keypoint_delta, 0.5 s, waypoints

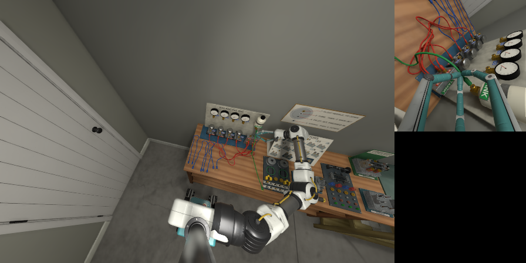R 492 957 530, -60 71 37, 3 -45 89, 1, tips 0 -5 199, 9 5 201, -5 2 200. Base. Camera 1183, -1 86 51, 100 1 0

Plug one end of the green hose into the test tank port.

R498506508500519464502483537t500524489i465480481m533482481 B500500500
